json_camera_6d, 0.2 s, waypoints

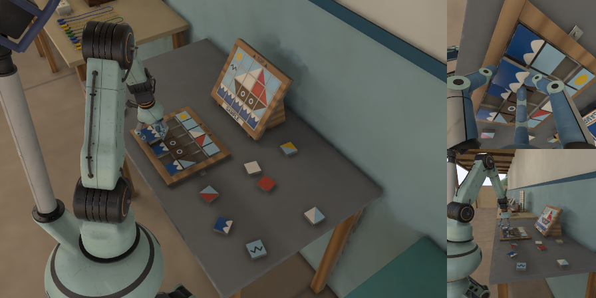R -244 -63 1426, 10 62 78, 83 -48 28, 37, tips 0 -53 146, 12 7 146, -12 7 146. Base. Camera 1074, 1 -67 -74
{"arm": {"position": [-0.244, -0.063, 1.426], "rotation": [-0.548, -0.620, 0.561, 0.830, -0.485, 0.275], "gripper": 0.037, "thumb": [0.000, -0.053, 0.146], "index": [0.012, 0.007, 0.146], "middle": [-0.012, 0.007, 0.146]}, "base": [0.000, 0.000, 0.000]}

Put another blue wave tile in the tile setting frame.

{"arm": {"position": [-0.244, -0.055, 1.434], "rotation": [-0.548, -0.627, 0.554, 0.831, -0.483, 0.276], "gripper": 0.022, "thumb": [0.000, -0.044, 0.146], "index": [0.009, 0.002, 0.144], "middle": [-0.009, 0.002, 0.144]}, "base": [0.000, 0.000, 0.000]}
